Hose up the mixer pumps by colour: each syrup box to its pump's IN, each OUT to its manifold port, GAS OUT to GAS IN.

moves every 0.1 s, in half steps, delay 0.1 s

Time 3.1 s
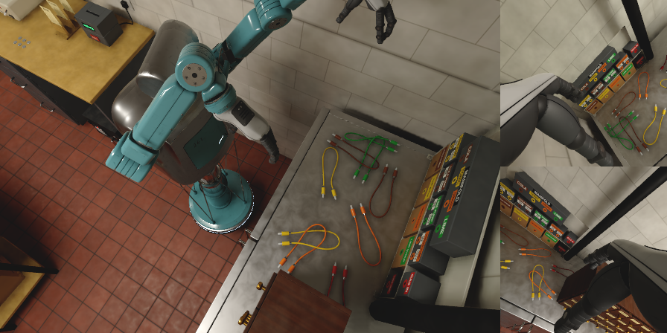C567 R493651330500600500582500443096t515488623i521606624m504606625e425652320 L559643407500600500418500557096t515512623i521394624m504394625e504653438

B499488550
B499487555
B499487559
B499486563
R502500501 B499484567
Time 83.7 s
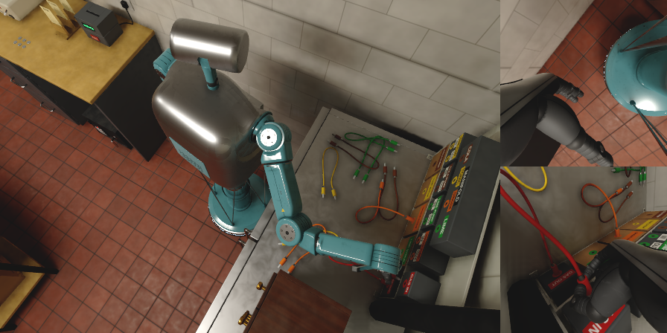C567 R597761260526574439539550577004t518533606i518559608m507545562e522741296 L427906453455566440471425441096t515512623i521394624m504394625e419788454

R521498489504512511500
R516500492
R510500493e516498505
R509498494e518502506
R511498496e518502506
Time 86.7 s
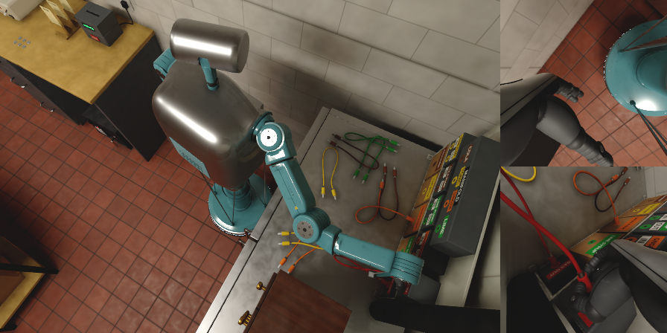C567 R604760255517578440541550576005t520534605i519563609m507545563e534736298 L427906453455566440471425441096t515512623i521394624m504394625e418788454

R481466531t499492501i499506499m500499504
R475462536t498494501m500500506
R482476527i499504500m500500506
Rm500500506
Rt499499500i499499500m500499505
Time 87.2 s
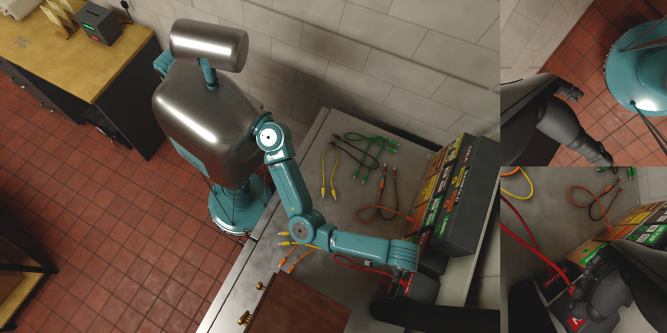C567 R600754262516578440541550576014t518527606i518568608m507545570e531737297 L427906453455566440471425441096t515512623i521394624m504394625e418788454

hold
R499498504501500498500t499498500i499501500m500499502
R494492528506500495500
R493492555513500492500i500501500
R504506574517500490500
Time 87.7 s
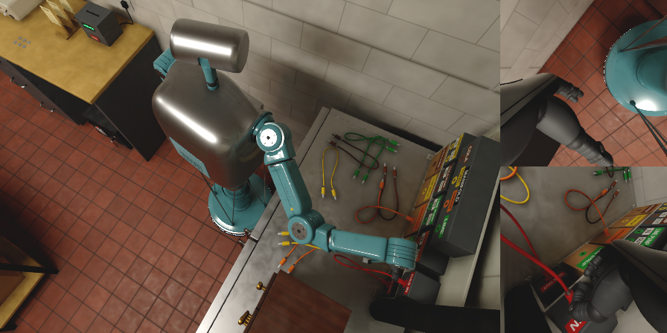C567 R599753268519580443543545578016t517525606i517569608m507543574e530740298 L427906453455566440471425441096t515512623i521394624m504394625e418788454

R517524583518502489500
R526534585516500489500e492540517
R528540582516500489500e487530510
R531544579517500490500
R533546575516500492500
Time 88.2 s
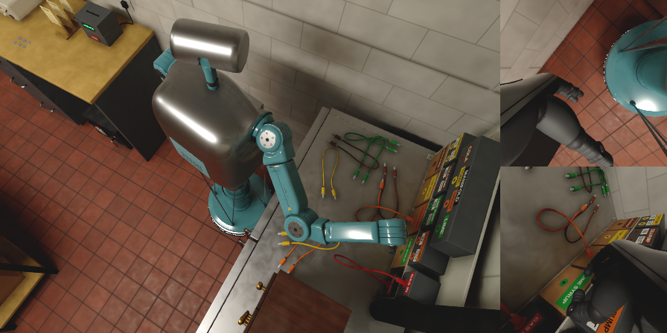C567 R606762290527585455547529583016t517525606i517569608m507543574e528750302 L427906453455566440471425441096t515512623i521394624m504394625e418788454

R536548575514500491500
R537550573514500491500
R538550572516500489500
R539552567516500489500
R540554563516500489500
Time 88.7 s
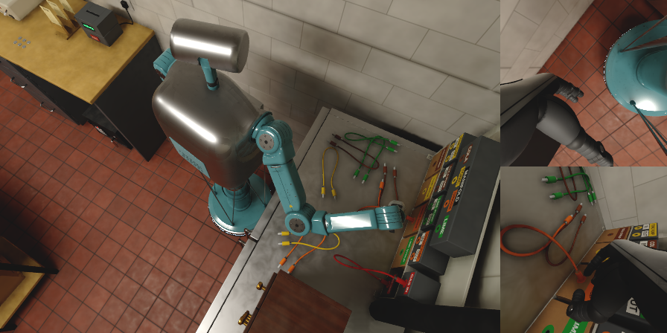C567 R617775310534588467549514586016t517525606i517569608m507543574e529760310 L427906453455566440471425441096t515512623i521394624m504394625e418788454

R540554553516500489500
R538548539514500491500
R536544522513500492500
R531544506
R525546494502500497500
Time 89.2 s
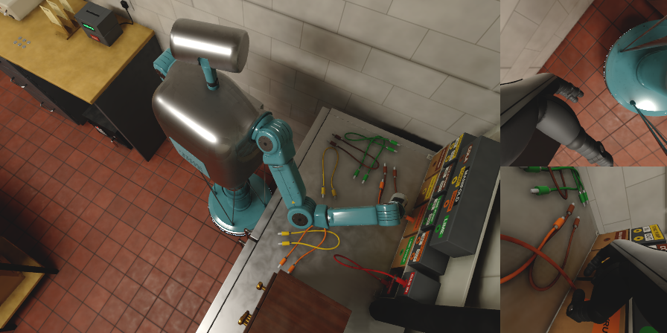C567 R627788319540589477550500587016t517525606i517569608m507543574e532766316 L427906453455566440471425441096t515512623i521394624m504394625e418788454

R520544487
R516536489
R509520494
hold
R501500498
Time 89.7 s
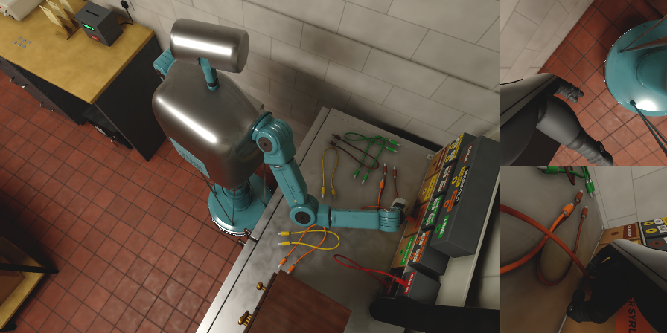C567 R630796317541588477550500587016t517525606i517569608m507543574e533766318 L427906453455566440471425441096t515512623i521394624m504394625e418788454

Rt500503500i500497500
Rt501505500i501495500
Ri501495500
Ri500495500
Rt500502500i500495500
Ri501495500
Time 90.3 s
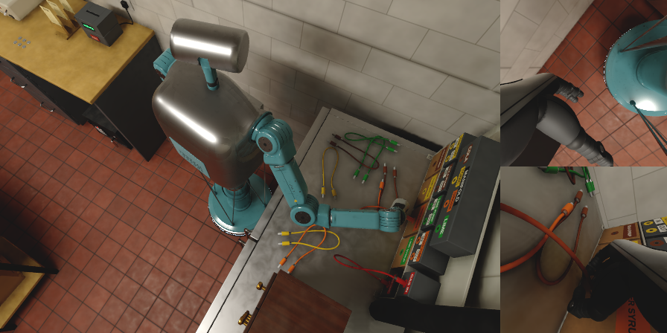C567 R630796317541588477550500587008t518530606i518562608m507543574e533766318 L427906453455566440471425441096t515512623i521394624m504394625e418788454

Rt500502500i501495500
Rt500503500i501495500
Rt500504500i500495500
Rt500504500i500495500
Rt500504500i501495499
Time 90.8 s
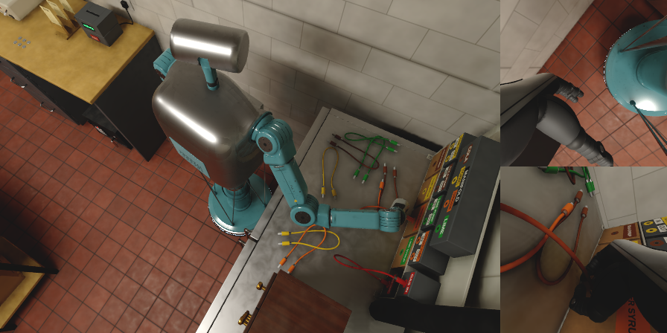C567 R630796317541588477550500587000t518534606i519555608m507543574e533766318 L427906453455566440471425441096t515512623i521394624m504394625e418788454

Rt500503500i501495499
Rt500503500i501495499
Rt500503500
Rt500504500
Rt500505500i500498499
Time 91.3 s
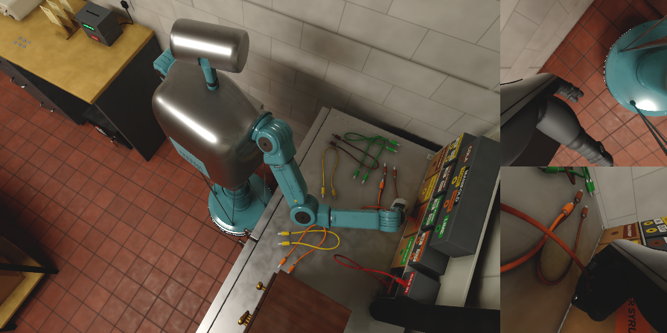C567 R630796317541588477550500587000t517539607i520550608m507543574e533766318 L427906453455566440471425441096t515512623i521394624m504394625e418788454

Rt500506499
Rt500506499
Rt500506498
Rt501506498
Rt501507498
Rt501502498i500498498
Rt501504497i501496497m500500499
Rt502507495i502493495m500500497
R491500506t502509494i502491494
R468498519m500500497
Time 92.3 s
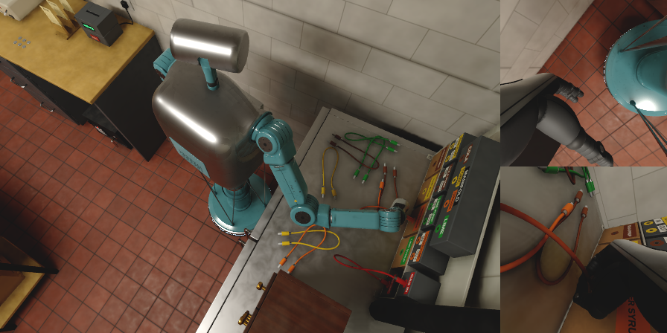C567 R630796317541588477550500587000t517541607i521551608m507543572e533767318 L427906453455566440471425441096t515512623i521394624m504394625e418788454

R451496528m500500497
R441496531500498500500i501492495m500500497
R441496528500494500500m500500497
R439494524500492500500m500500497
R438492519502490501500m500500497
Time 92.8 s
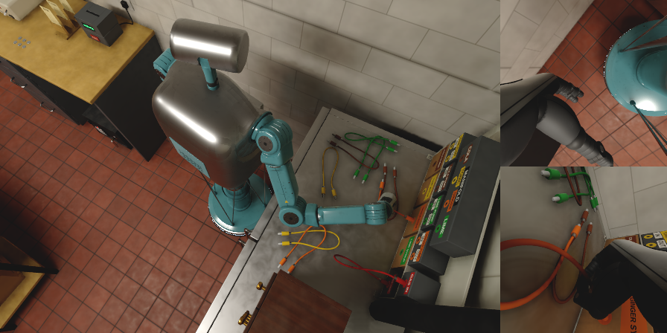C567 R617795324542588477548500588000t517541607i519551608m507543568e519772318 L427906453455566440471425441096t515512623i521394624m504394625e418788454

R438492516502486501500m500500497
R437492510500484500500m500500497
R436492505500482500500m500501498e451502498
R434494500502482501500
R436498495502482501500m500501499
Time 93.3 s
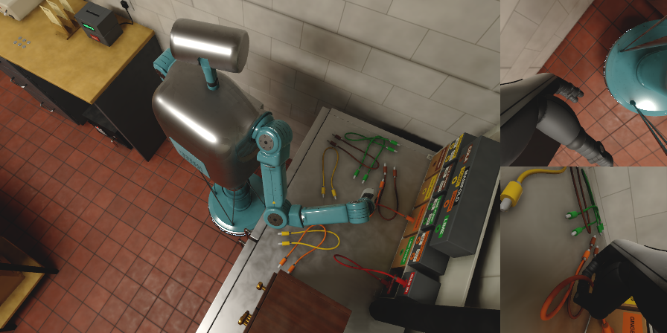C567 R600792328544588484535500594000t517541607i519551608m507544563e506773317 L426906453455566440471425441096t515512623i521394624m504394625e419788454

R437500490499484502500
R436500489500484500500
R436502489500486500500
R434504488500486500500
R433504489500486503500
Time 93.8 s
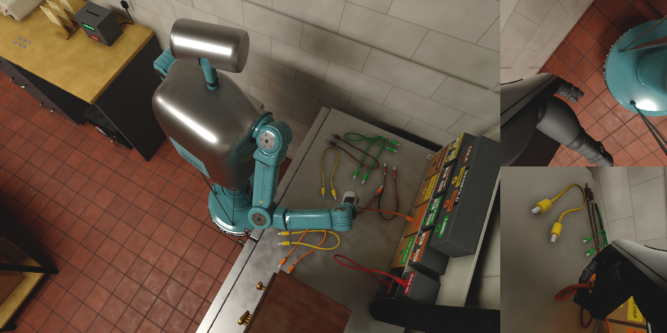C567 R585793326546588489523500597000t516541607i519551608m507545563e494771317 L427906453455566440471425441096t515512623i521394624m504394625e419788454

R432504491502488501500
R428504493500488500500t503509495
R426504494500488500500
R438504496500490500500e455494516
R466502499e476500512
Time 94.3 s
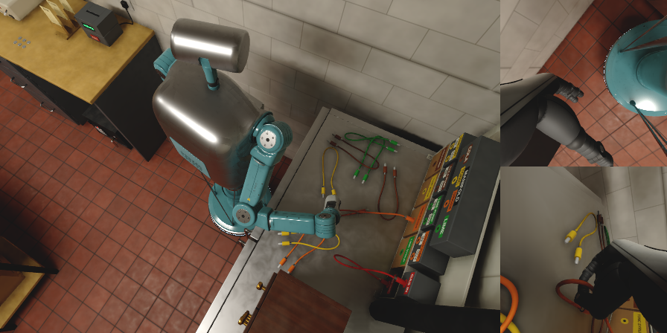C567 R566794324547588496510500600000t516541607i519551608m507545563e478768320 L427906453455566440471425441096t515512623i521394624m504394625e419788454

R490502500
hold
hold
hold
hold
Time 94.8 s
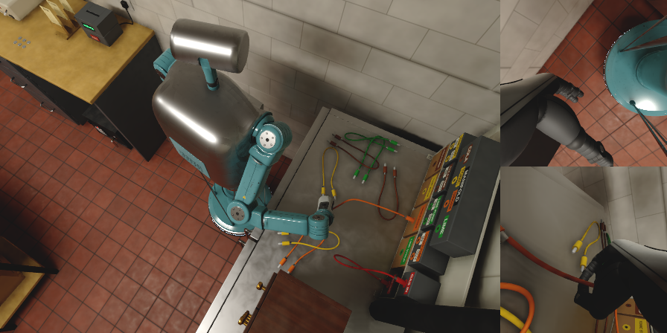C567 R563794324547588496509500600000t516541607i519551608m507545563e477768320 L426906453455566440471425441096t515512623i521394624m504394625e418789454

hold
hold
hold
hold
hold
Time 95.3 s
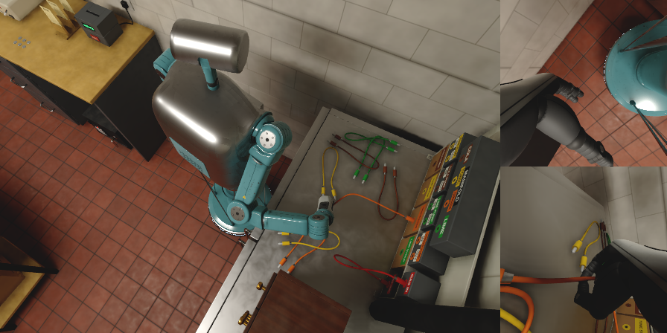C567 R563794324547588496509500600000t516541607i519551608m507545563e477768320 L427906453455566440471425441096t515512623i521394624m504394625e418789454

hold
hold
hold
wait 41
R496500512500506500500t504515490i503486490m500500501e486492502
R492502524500512500500t506523483i505480483m500500502e469486504
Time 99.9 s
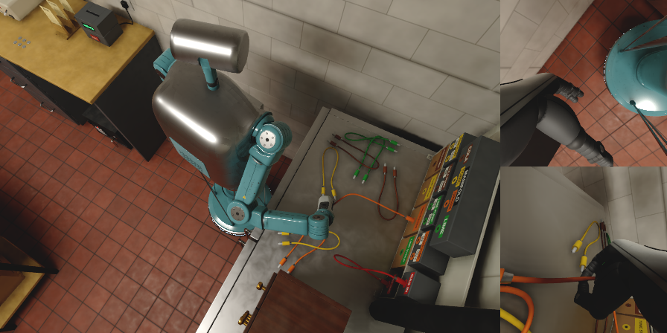C567 R563794324547588496510500599000t516541607i519551608m507545563e476767321 L427906453455566440471425441096t515512623i521394624m504394625e418788454

R490504530500514500500t507526479i506477479m500500501e466488509
R489510527500516500500e468492516
R490514523500516500500m500500499e468490516
R490516520500514500500e469486511
R493510512500510500500t505517486i504484486m500500502e480490507
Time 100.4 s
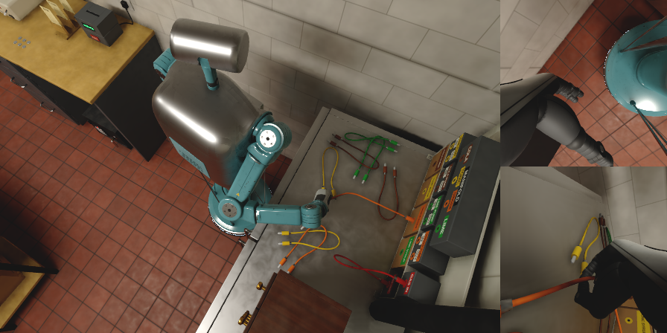C567 R560797331545588489524500597000t516542606i519551608m507545563e468764324 L427906453455566440471425441096t515512623i521394624m504394625e419788454

Rt503501496i501500496m500498504
Rt502489500i499512500m499499509
Rt502487501i498514501m499499509
Rt501486503
Rt500490501
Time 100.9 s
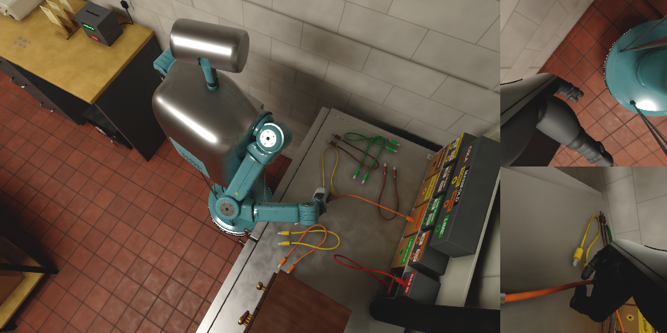C567 R560797331545588488526500597008t518530607i518563608m506543574e467764324 L427906453455566440471425441096t515512623i521394624m504394625e419788454

hold
Rt500494499i500503500
Rt499490498i499508499
Rt497485498i498513499
Rt497480506i497516508
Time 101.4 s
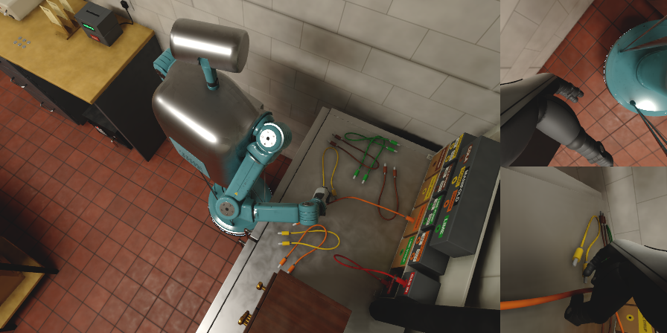C567 R560797331545588488526500597025t517517606i517572607m506543574e467764324 L427906453455566440471425441096t515512623i521394624m504394625e419788454

Rt497475513i498517517
Rt497475514i499513516
Rt501493511
Rt502506505i501502502
R498496499t501512502
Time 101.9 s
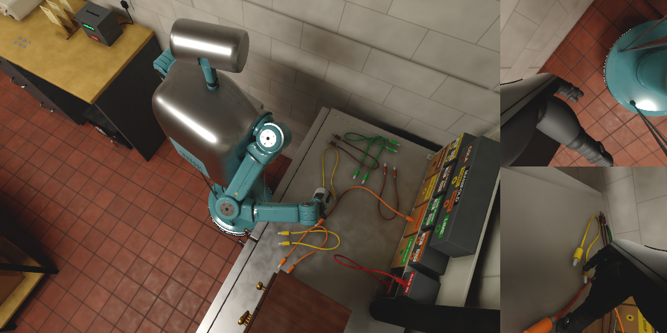C567 R560797331545588488526500597058t515494624i515591626m506543574e467764324 L427906453455566440471425441096t515512623i521394624m504394625e419788454

R496474499e491472476
R491448498e490464470
R490436497t500501500e494472475
R490434497
R490434497
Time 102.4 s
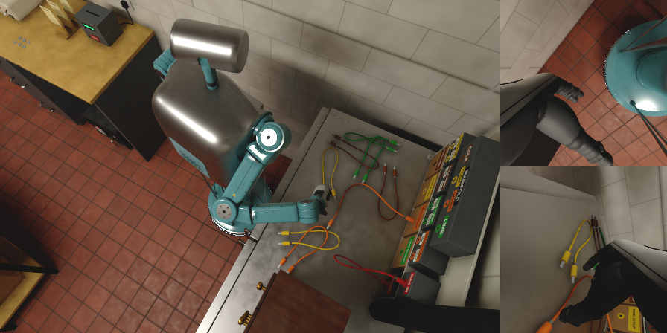C567 R558785331545588488526500597050t515502624i515592625m506543574e465757318 L427906453455566440471425441096t515512623i521394624m504394625e418788454

R490438497e502484484
R494462498e504498495
hold
hold
hold
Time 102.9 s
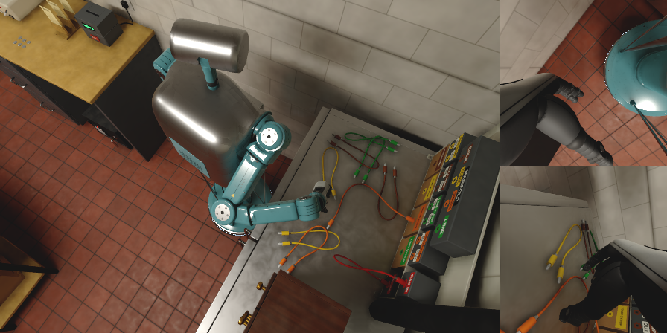C567 R557776331545588488526500597050t515502624i515592625m506543574e465755316 L427906453455566440471425441096t515512623i521394624m504394625e419788454

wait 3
B501500499
R500500497500498500500 B502501498
B504501497
R500500497500498500500 B505502496
R501500496 B506502494
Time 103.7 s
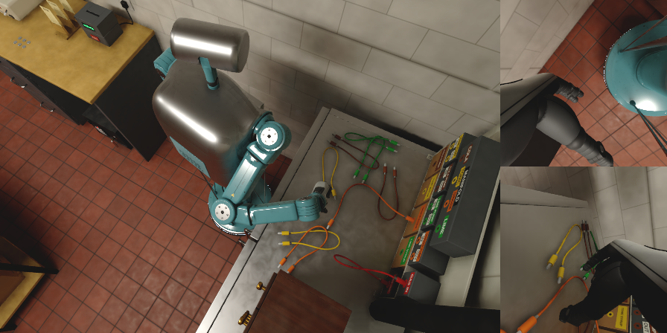C567 R556776330545588488526500597050t515502624i515592625m506543574e465755317 L427906454454566440470425441096t515512623i521394624m504394625e420788456

R501500496500498500500 B507502493
R502500494500496500500 B509502493
R502500494500496500500 B510503492
R500500493500496500500 B510503491
R499500492500496500500 B511504490
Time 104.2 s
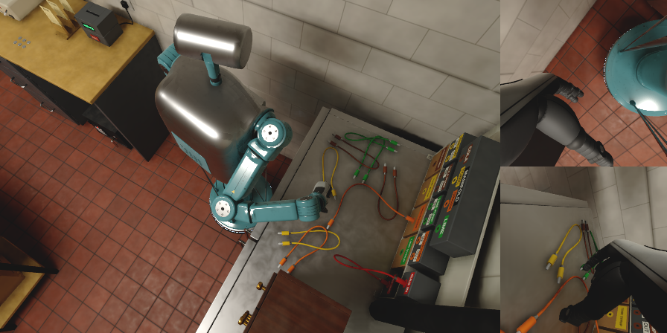C567 R557776331545588488526500597050t515502624i515592625m506543574e466754321 L431906460452566441469425442096t515512623i521394624m504394625e423788461

R500500490500496500500 B512504489
R502500491500496500500 B513504489
R502500491500496500500 B514504488
R500500490500494500500 B515504488
R500500490500494500500 B515504487
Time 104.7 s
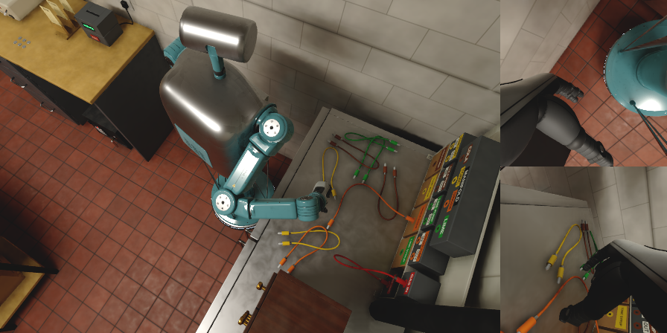C567 R557776331545588488526499597050t515502624i515592625m506543574e466753326 L437906467450566444466425443096t515512623i521394624m504394625e429788470

R501500488499496502500 B515505487
R501500488499494502500 B515505487
R501500488500494500500 B516505486
R501500488500494500500 B516505486
R501500488500494500500 B516505486
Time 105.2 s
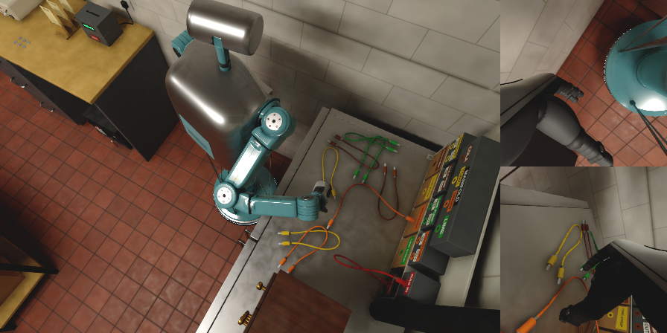C567 R557776331545588488526500597050t515502624i515592625m506543574e468752331 L444906477447566446463425445096t515512623i521394624m504394625e437788479

R501500488500496500500 B516504486
R501500488500496500500 B515504487
R501500488500494500500 B515505487
R498500489500494500500 B515505487
R500500490500496500500 B515504487
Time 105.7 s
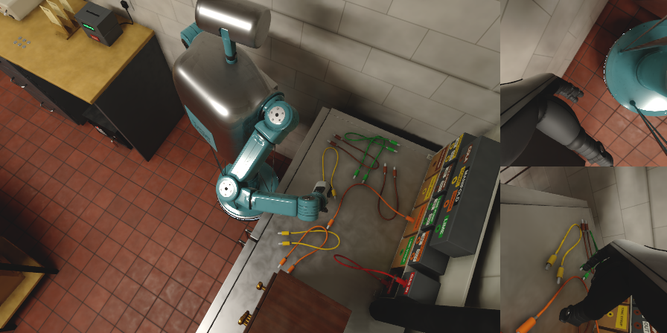C567 R557776331545588488526500597050t515502624i515592625m506543574e469751337 L451906485444566449460425447096t515512623i521394624m504394625e445788488

R502500491500496500500 B514504488
R501502488500496500500 B513504489
R500500490500496500500 B512504490
R499500492500496500500 B511503490
R500500493500496500500 B510503490
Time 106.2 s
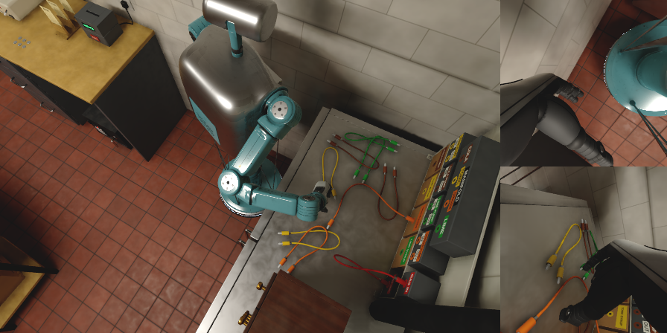C567 R557776331545588488526499596050t515502624i515592625m506543574e471751340 L458906492442566451458425448096t515512623i521394624m504394625e450788494

R500500493500496500500 B510503491
R500500493 B509503493
R499500494500498500500 B508502494
R501500496500498500500 B506502495
R501500496 B505502495
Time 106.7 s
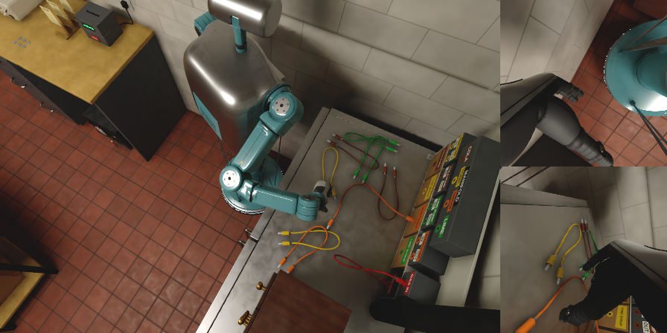C567 R557776331545588488527499596050t515502624i515592625m506543574e472750344 L463906497441566453456425450096t515512623i521394624m504394625e456788500

R500500497500498500500 B504501496
R498500499
B501500499
hold
hold
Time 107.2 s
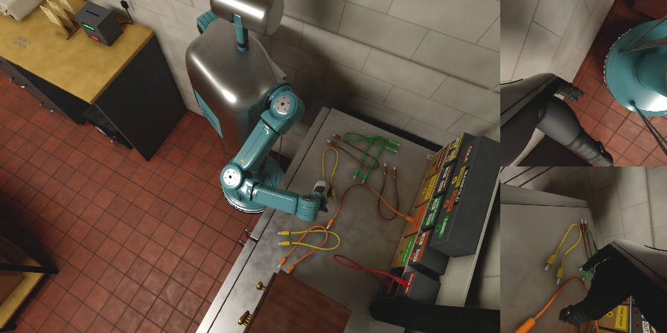C567 R557776331545588488526499596050t515502624i515592625m506543574e473750344 L465906498440566454456425450096t515512623i521394624m504394625e457788501

hold
hold
hold
R501502498500516500500t500503498i500495494e498518516
R502502497500530497500t501508492i500489486
R504502495500536497500t501512483i501488483
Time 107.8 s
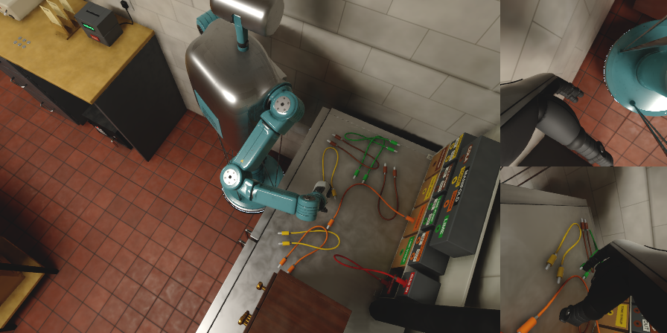C567 R557777330544588485534499594046t515504623i515587622m506543574e472753347 L465906498440566454456425450096t515512623i521394624m504394625e457788501

R503504492498538499500t501510485i501490488
R504506491498538499500t500509490i501490495
R506506492500538497500t500510496i501490499
R506506492500538497500i501495500
R506506489498538499500i501495500
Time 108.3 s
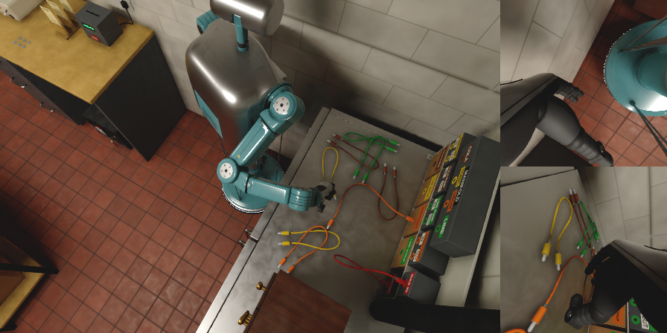C567 R558778328538587469564499577020t516521607i517569608m506543574e468756355 L465906498440566454456425450096t515512623i521394624m504394625e457788501

R507506488498536499500i500498499
R507508488498536499500t500505498i501490496m500500498
R507510488498538499500t500499500i500499500m500501500
R507510488497538498500t501502500
R507508488497538500500t501508498i501494498m500500499e514528521
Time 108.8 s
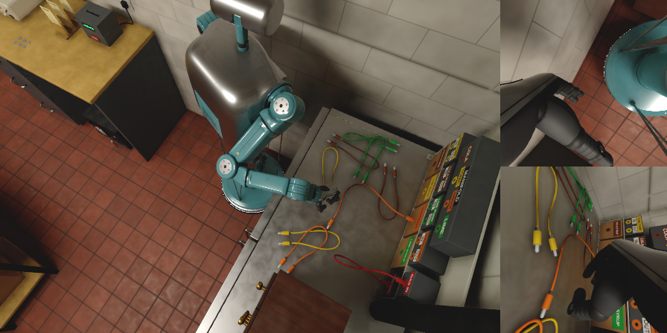C567 R559780324526587457586499550012t517526606i518564607m506543573e468761361 L465906498440566454456425450096t515512623i521394624m504394625e457788501

R508508486497538500500t501501501i500501501m500500501
R511510486498536499500t500499501
R508512486498536499500
R508512486497538500500e521524508
R508512486497538500500e517514500
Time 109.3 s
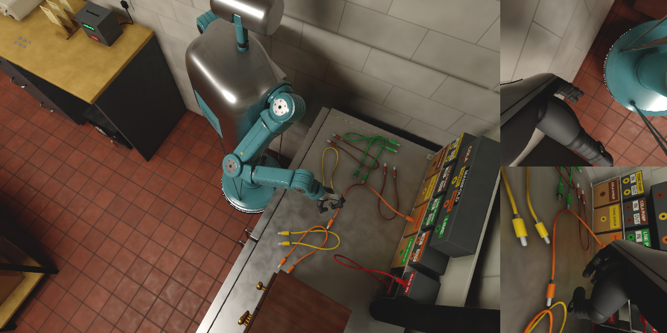C567 R561783320510586449598500518012t517528607i518565608m506544574e474768365 L465906498440566454456425450096t515512623i521394624m504394625e458788501

R508512486497538500500e516510495
R508512486497536500500e520512493
R508512486497536500500e524514488
R507514488497538500500e526512485
R507514488497538500500e531512486
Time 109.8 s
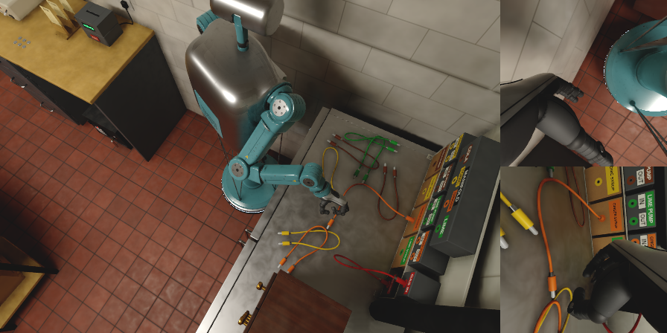C567 R562786316491584447599500484012t517528607i518566608m506544574e480771362 L465906498440566454456425450096t515512623i521394624m504394625e457788501

R507516488497538500500e541520496
R507518488499538502500
R507518490499536502500
R506522492497534500500
R505522494497532500500
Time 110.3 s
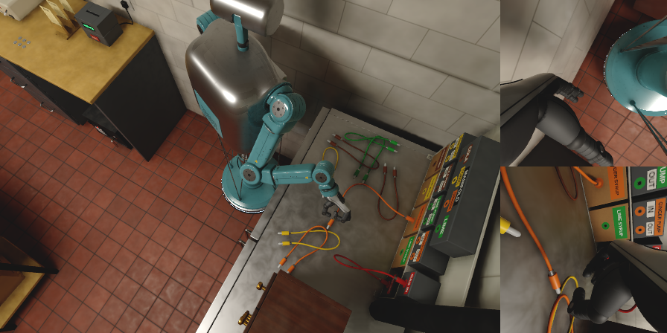C567 R563791313473583452587500451012t517528607i518566608m506544574e492778363 L465906498440566454456425450096t515512623i521394624m504394625e457788501

R502514497499520502500
hold
hold
hold
R499530502500500500500
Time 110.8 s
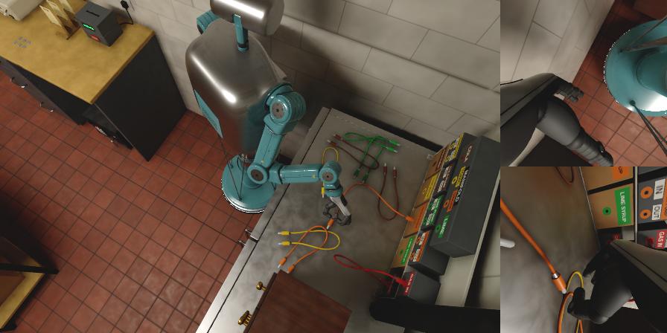C567 R563793313467583455581500441012t517528607i518566608m506544574e495780364 L465906498440566454456425450096t515512623i521394624m504394625e457788501

R499556502500502500500
R499554502
R500538500
R500526500e490498503
R500516500e489492492
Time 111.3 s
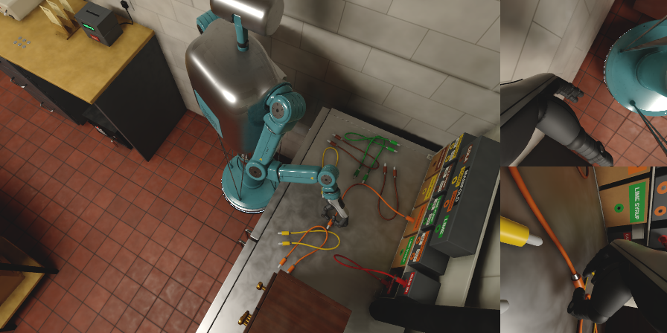C567 R563804313466583455580500440012t517528607i518566608m506544574e493781369 L465906498440566454456425450096t515512623i521394624m504394625e457788501

R500510500e491490486
R500506500e491492486
Re494496491
hold
Ri499501500
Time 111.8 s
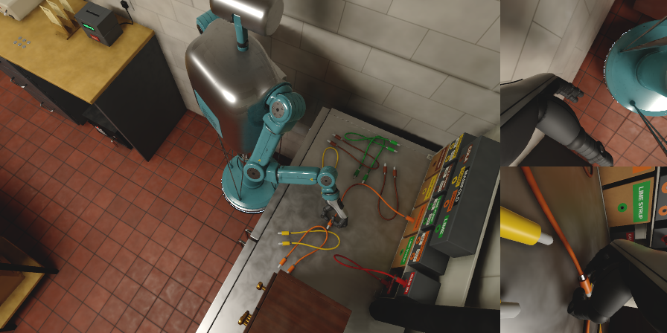C567 R563805313467583455580500440012t517528606i518565608m506544574e491779366 L465906498440566454456425450096t515512623i521394624m504394625e457788501

hold
Rt501503500i500498500
Rt501505500i500496500
hold
Ri501496500
Ri500496500
Rt500501500i500496500
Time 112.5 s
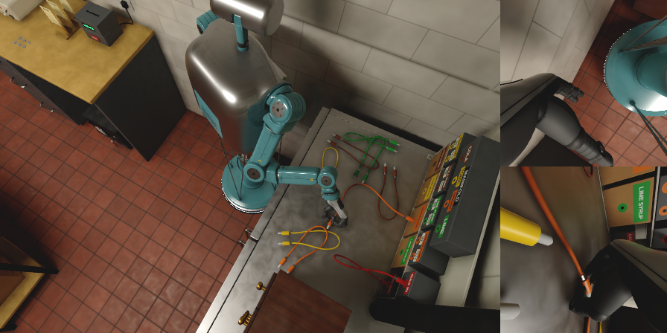C567 R563805313467583455580500440006t517532606i518562607m506544574e491779366 L465906498440566454456425450096t515512623i521394624m504394625e457788501

Rt501500500i500500501
Rt501503498i501496498m500500499
Rt501508496i501492496m500500497
Rt501512494i502488494
Rm500500497
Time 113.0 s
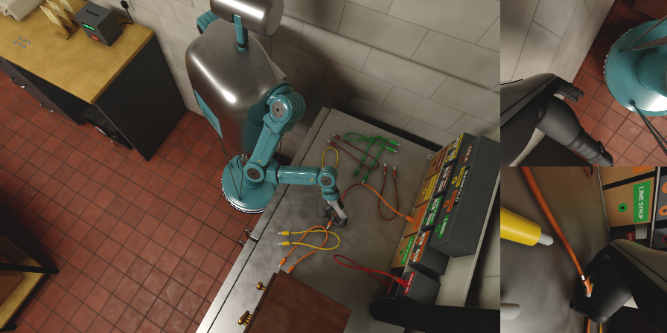C567 R563805313467583455580500440003t518534605i518560606m506543573e491779366 L465906498440566454456425450096t515512623i521394624m504394625e457788501

R499496502t501512495i502488495m500500497
R499488502i502487494m500500497
R500474500t501510495i502489494m500500497
R500462500t501506497i502493496m500500497
R500454500t500504498i501494497m500500497
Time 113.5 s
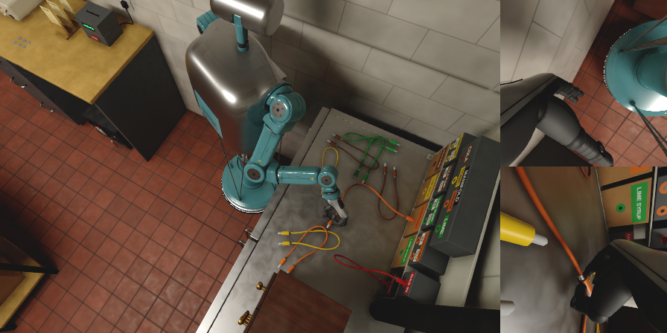C567 R563802313467583455580500440002t518534606i518560607m506544568e492779364 L465906498440566454456425450096t515512623i521394624m504394625e457788501

R500456500m500500497
R500472500m500500497
Rt501505498m500501498
hold
hold
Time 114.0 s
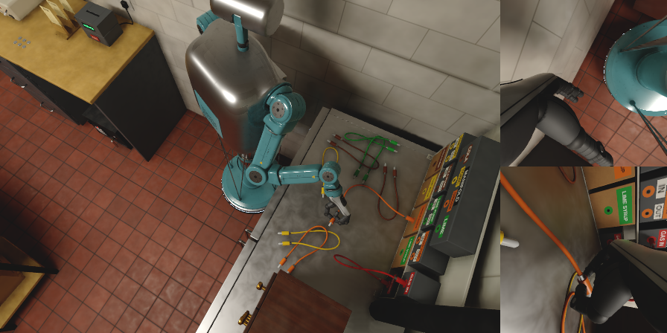C567 R563794313467583455580500440003t518534606i518560607m506544564e493778362 L465906498440566454456425450096t515512623i521394624m504394625e457788501

R504478498503490502500
R508458496506478505500
R514450495508470506500
R518454496508468506500
R522454494507466508500
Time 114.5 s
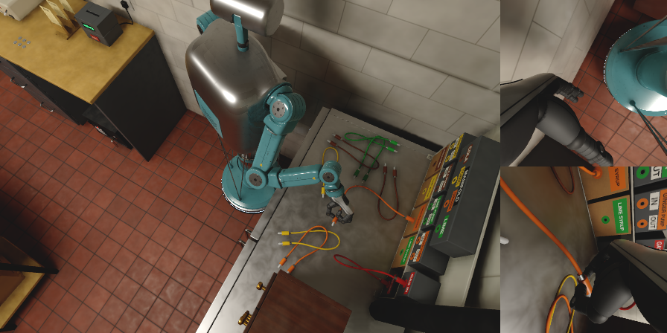C567 R565787312470584454587505452003t518534606i518560607m506545563e494775356 L465906498440566454456425450096t515512623i521394624m504394625e457788501

R525456494507466508500
R528458493507466510500
R529458492507466510500m500501499
R532458491506466509500
R532460491506466509500t500507497i501492496
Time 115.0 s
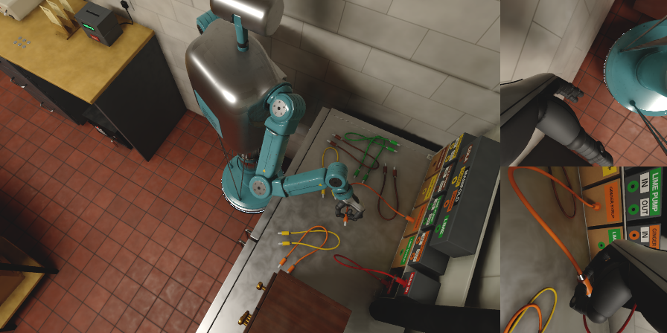C567 R573775310479585451598515485004t518534606i518560607m506545563e500765340 L465906498440566454456425450096t515512623i521394624m504394625e457788501

R533462490503468510500t500506498i501493497
R536464489503468510500i501493496
R536468489503466510500t501508497i502492496
R537468488502466511500t500506497i501493496
R538470489502466511500t501508496i502492495
